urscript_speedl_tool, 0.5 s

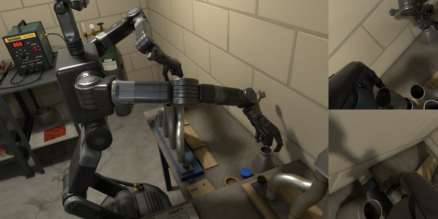R 333 734 798, 0 100 0, 66 0 -75, 65, tips 15 7 124, 24 87 125, 6 87 125, -10 40 66, -22 39 59. L -22 522 1056, 0 100 0, -100 0 -6, 19, tips 14 -22 124, 14 -69 125, 6 -45 63, -11 -43 56, -22 -42 51. Base. Camera 876, -7 53 84, 99 13 0

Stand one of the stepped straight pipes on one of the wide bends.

speedl(in_tool([0.000, -0.001, 0.000, 0.00, 0.00, 0.00]), a=5) # right
rq_move(80) # right
set_thumb([0.000, 0.000, 0.000]) # right
set_index([0.000, 0.000, 0.000]) # right
set_middle([0.000, 0.000, 0.000]) # right
set_ring([0.000, 0.000, 0.000]) # right
set_little([0.000, 0.000, 0.000]) # right
speedl(in_tool([-0.003, 0.001, 0.001, 0.00, 0.00, 0.00]), a=5) # left
rq_move(245) # left
set_thumb([0.000, 0.000, 0.000]) # left
set_index([0.000, 0.000, 0.000]) # left
set_middle([0.000, 0.000, 0.000]) # left
set_ring([0.000, 0.000, 0.000]) # left
set_little([0.000, 0.000, 0.000]) # left
set_base([0.000, 0.000, 0.000])
